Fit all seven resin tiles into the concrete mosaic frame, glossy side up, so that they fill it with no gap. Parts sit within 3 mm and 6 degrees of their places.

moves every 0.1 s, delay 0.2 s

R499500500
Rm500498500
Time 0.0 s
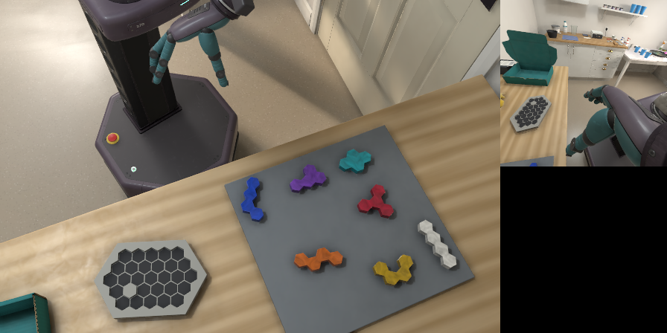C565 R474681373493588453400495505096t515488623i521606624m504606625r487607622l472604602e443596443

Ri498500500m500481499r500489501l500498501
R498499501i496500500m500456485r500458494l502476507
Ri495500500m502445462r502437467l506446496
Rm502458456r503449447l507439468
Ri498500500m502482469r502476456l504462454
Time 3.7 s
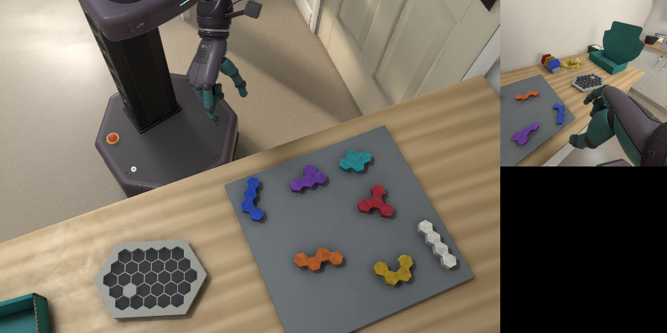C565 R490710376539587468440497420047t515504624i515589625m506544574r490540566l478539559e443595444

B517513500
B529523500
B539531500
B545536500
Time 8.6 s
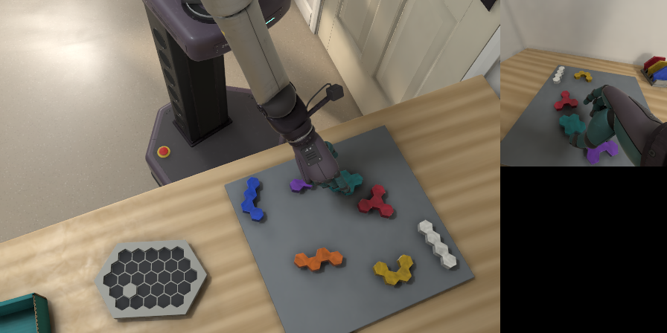C565 R549742353550586513525501403047t515504624i515589625m506544574r490540566l478539559e485618383

hold
hold
hold
R511510504
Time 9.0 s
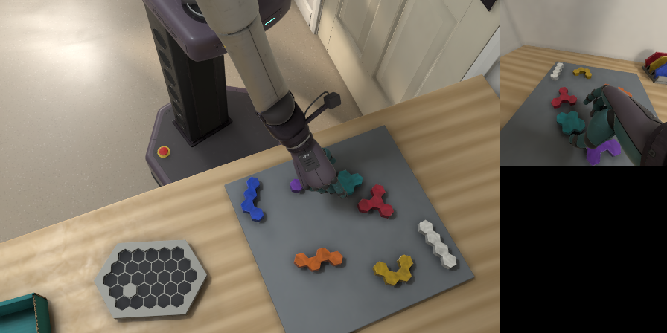C565 R549745353550586513525500403047t515504624i515589625m506544574r490540566l478539559e485620382

R521520507500501499500
R521525507
R511522504499501500500
R502516502
R499512501
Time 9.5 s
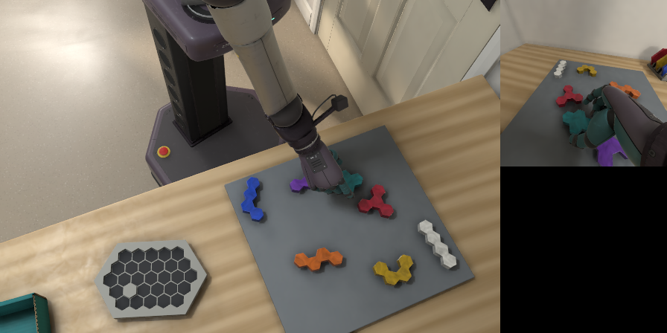C565 R555751354551585513524500403047t515504624i515589625m506544574r490540566l478539559e493626377

hold
hold
hold
R499500501t500504500i500495500
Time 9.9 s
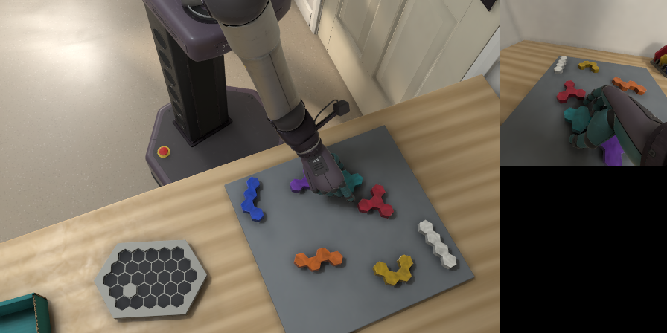C565 R555756354550585512524500403047t515504624i515589625m506544574r490540566l478539559e495629375

hold
Rt500504500i500495500
Rt500504500i500495500
Rt500504500i500495500
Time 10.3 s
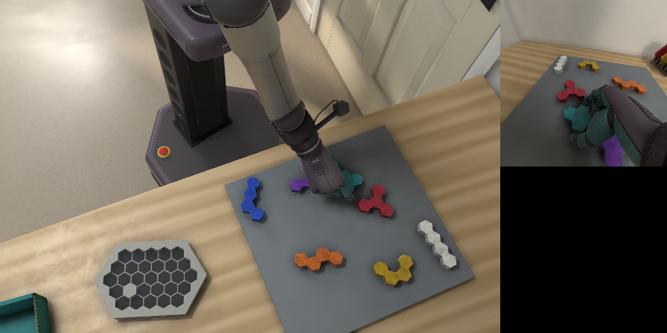C565 R555756354550586512524500403041t515508624i515584625m506544574r490540566l478539559e495629375

Rt500504500i500495500
Rt500504500i500495500
Rt500499500i500499500
Rt500506500i500494500m500500499r500500499
Rt501513499i501488499m500500497r500500497l501500497
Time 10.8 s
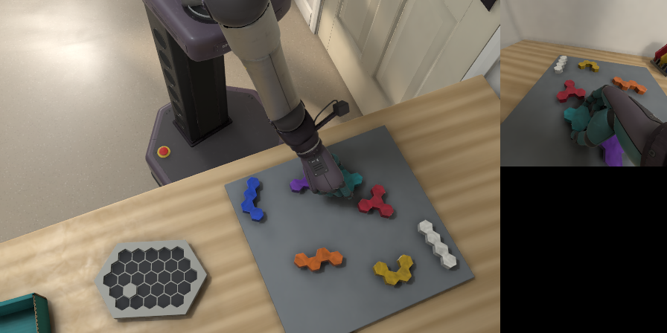C565 R555756354550586512524500403035t515511625i515579626m506544574r490540566l478539559e495629375

Rt501518498i501483497
Rm500500497r500500497
Rt501519497i502481496m500500497r500500497l501501498
Ri502482497m500500497l501501498
Rm500500497r500500497l500500498
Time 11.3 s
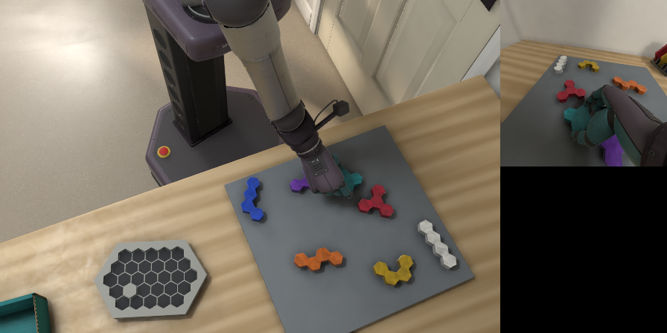C565 R555756354550586512524500403033t515512624i515577625m506544569r490540562l479540556e495629375

Rm500500497r500500497l500500498
R499498500
R499491500m500500497r500501497l500501498
R499483500
R496474499500502500500
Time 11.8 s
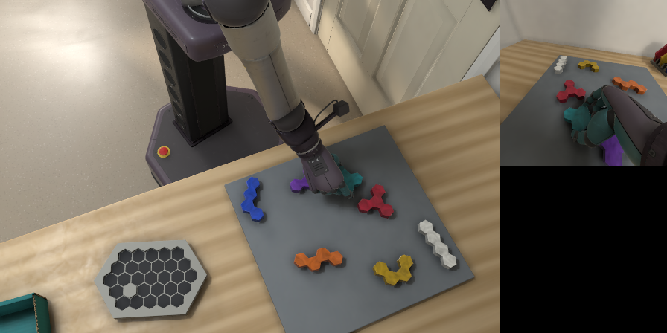C565 R555755354550586512524500403033t515513624i515578625m506544566r490540558l479540553e494629375

R490469496500505500500m500501498r500501499l500501499
R479468490500512500500
R468469484500518500500
R461474480500521500500r499501499
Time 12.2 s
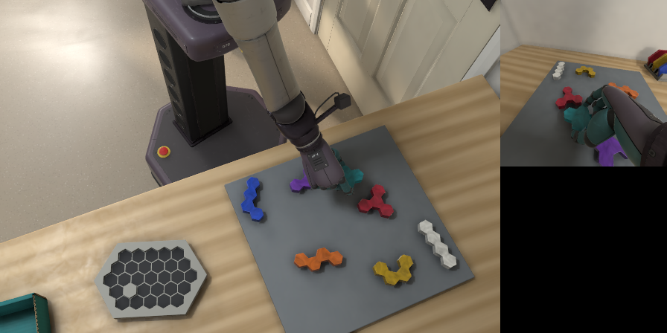C565 R552745353551586509518499402033t515513624i515578625m506545563r490541557l478542551e492620383

R458479479501522500500
R458485478500523500500
R459489478500523500500
R459492478500523500500
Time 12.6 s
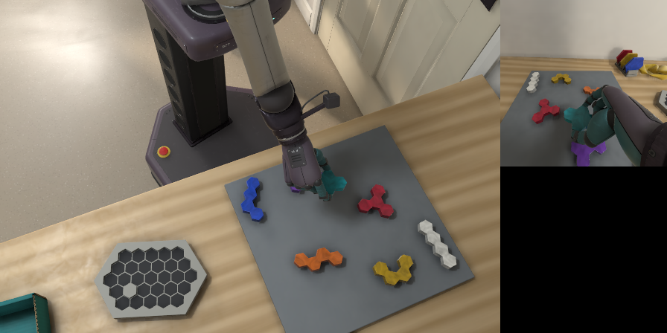C565 R538738345552585496492500400033t515513624i515578625m506545563r490542556l478542551e489612391

R459493479500523500500
R459494479500523500500
R459496479500523500500
R459497478500523500500
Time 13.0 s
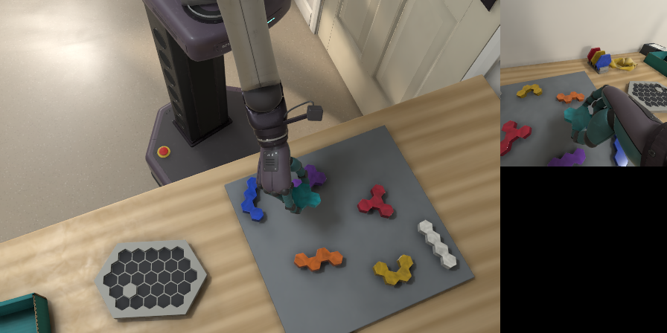C565 R523735337549585482464500407033t515513624i515578625m506545563r490542556l478542551e489609395

R459498478500523501500
R460499478500523501500
R460501478500523501500
R460502478500523500500
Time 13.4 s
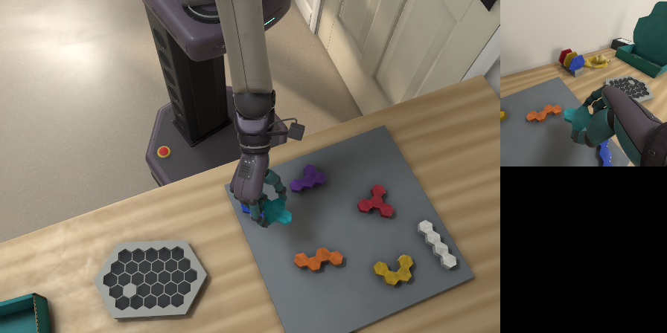C565 R509734328542585469440500420033t515513624i515578625m506545563r490542556l478542551e492609395

R460503478500523500500
R460503479500523500500
R460504478500523501500t499518498r500501500e512512488
R460506478500523501500
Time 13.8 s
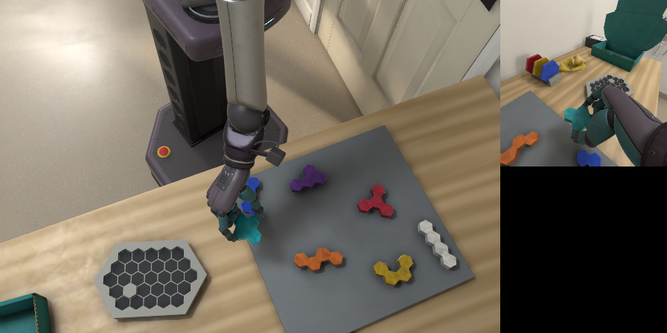C565 R494736320532586459420501440033t515513624i515578625m506545563r490542556l478542551e496612393

R460507478500523500500
R460509478500523500500t501519498
R461511478500523500500
R463514479500522500500
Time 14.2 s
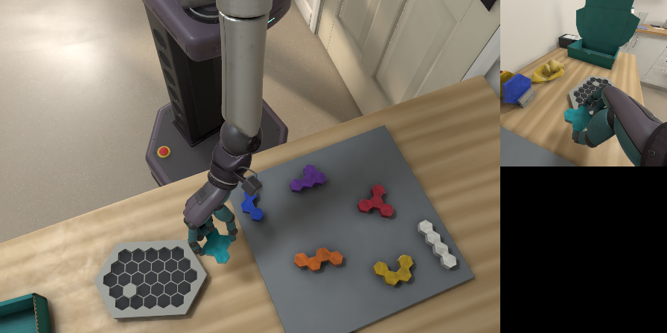C565 R480738311519586452406501465033t513513624i515577625m506545563r490543556l478542551e499617388

R466517481500520500500t503519497
R473519486500516500500
R482519491500511501500
R491513496
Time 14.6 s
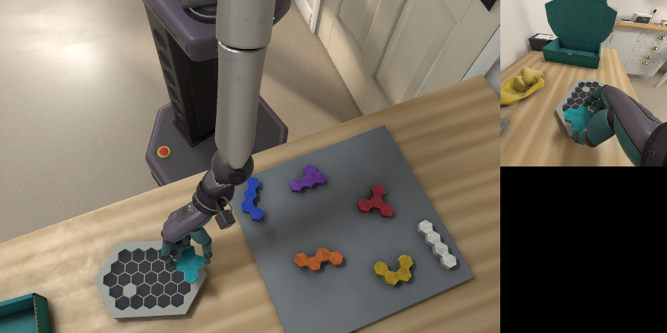C565 R467744304507586449401501489033t514513624i515578625m506545563r490543556l478542551e499625379

R496506499
hold
hold
hold
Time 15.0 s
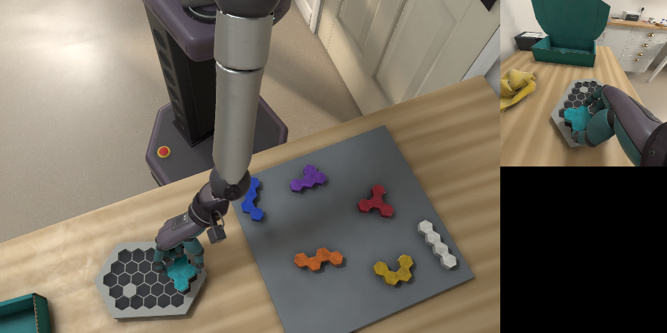C565 R465747303503586449400500493033t514513624i515578625m506545563r490543556l478542551e499629377

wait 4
R500499501
hold
hold
R500501501
R500503500499501500500
R500505499
R500505499
R500505500
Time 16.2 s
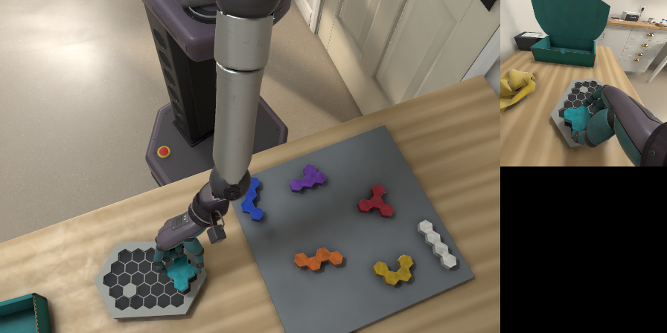C565 R465748302503586448400500494033t514513624i515578625m506545563r490543556l478542551e500630376

R500505501
R500506501
R500506501
R499506501
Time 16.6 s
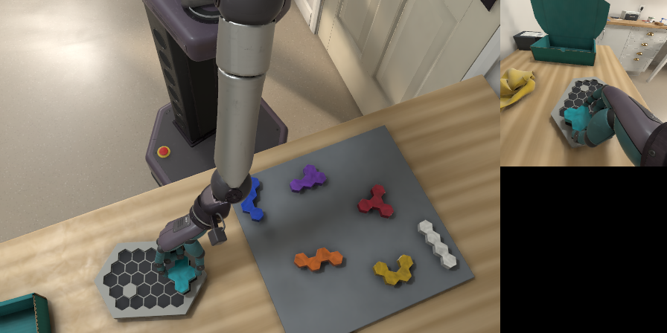C565 R465750302503585448400500494033t514513624i515578625m506545563r490543556l478542551e500631375

R499505501
R500504501
R501504501
hold
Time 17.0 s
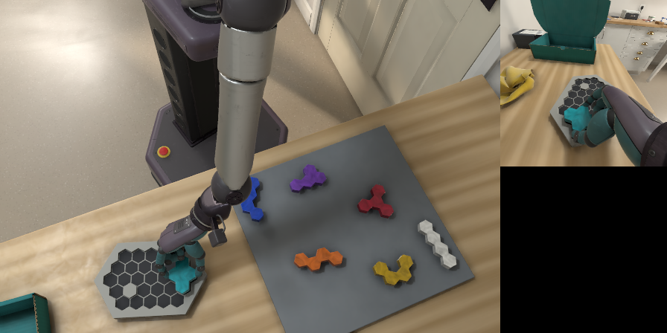C565 R465753302503585448400500494033t514513624i515578625m506545563r490543556l478542551e501633374

hold
hold
hold
hold
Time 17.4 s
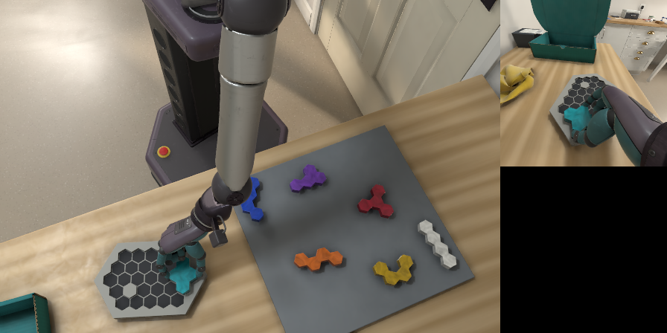C565 R465753302503585448400500494033t515513624i515578626m506545563r490543556l478542551e501634373

Rt500509499i501490499
Rt499500500i500499500
Rt500498500i500502500
R500500501t500496500i500504500
Rt500494500i500507500m500499503r500499502l500499501
Rt500494500m500499507r500500504l500500503
Rt499495500i500503500m500498507r500499504l500499504
Rt499496500m500499507r500497504
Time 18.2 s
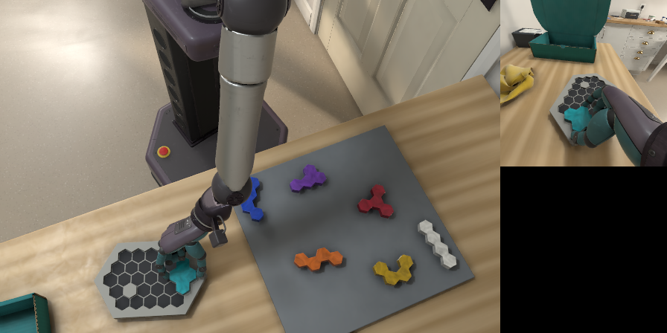C565 R466753302503585448400500494040t515509624i515584626m506544564r490542557l478541552e501634373

R500494501m500500505r500498504l501497504
R500484501t499499500r500498504l501498503
R499477508t500502500m500501502r500500502l501499503
R498478521t500503500r500500502
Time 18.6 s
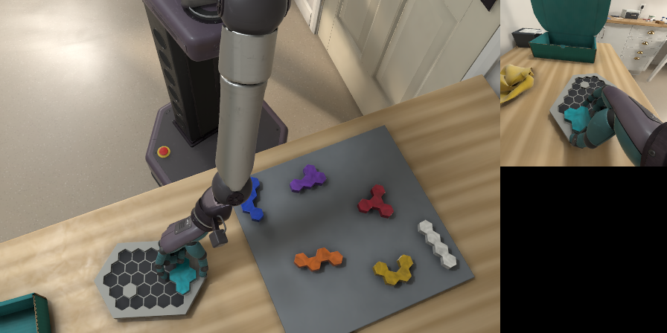C565 R466753302503585448400500494045t515504624i515586626m506543573r490540563l478539557e501632374

R498485526t500503500l500500502
R499492519t500502500r500500502
hold
hold
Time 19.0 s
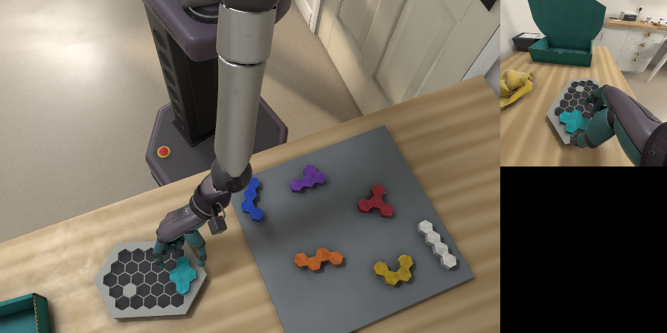C565 R465746308503585448400500494043t515507624i515586626m506544574r490540565l478539559e501626379

hold
R501487500500499500500t500505500i500495500
R504474498500497500500t500501500i500499500
R513459494500492500500t501507500i501494500m500500499r500501499l501501499
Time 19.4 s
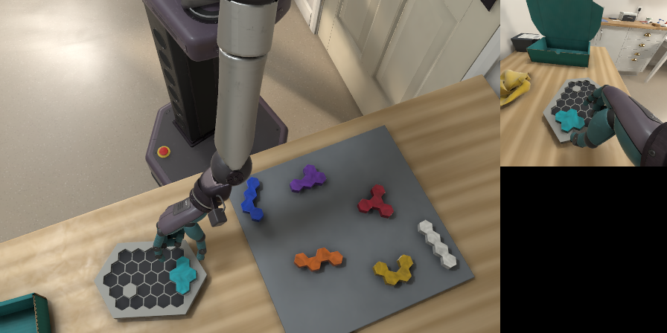C565 R465746309503585448400500494042t515508624i515586626m506544574r490540566l478539560e501625380

R523453490500487500500t500504500i500496500m500500501r500501500l501500500
R532455486500482500500
R537461484499479499500t500503500i500495500m500500501
R539469483499478499500t500503500
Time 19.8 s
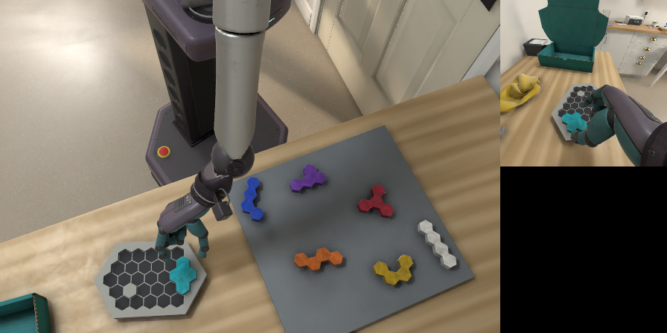C565 R471732307508585449401500483033t515514624i515580626m506544574r490540566l479539560e497615389

R539475483499477500500t500504500
R538480484499477500500i500495499m500500499
R538483486499477500500t501509499i501489498m500500497r500500498l500500498
R538485487499477499500t500502500i500497500m500500499r500499500l500500499
